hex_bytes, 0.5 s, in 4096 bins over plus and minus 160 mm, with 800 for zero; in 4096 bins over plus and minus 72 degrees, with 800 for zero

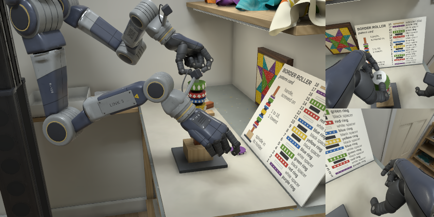R 136 414 775, 35 88 32, 68 0 -74, 39, tips 15 10 116, 15 84 117, 6 43 74, -9 40 66, -21 39 59. L 88 255 939, 18 87 -46, -93 -1 -38, 19, tips 17 -23 107, 17 -69 108, 7 -44 67, -10 -42 59, -21 -41 54. Base. Camera 544, -2 35 94, 100 5 0

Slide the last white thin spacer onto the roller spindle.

8008008008008008009768008008008008008008008008008008008008008008007807F78F2800800800D7A800800800800800800800800800800800800800800800800800800
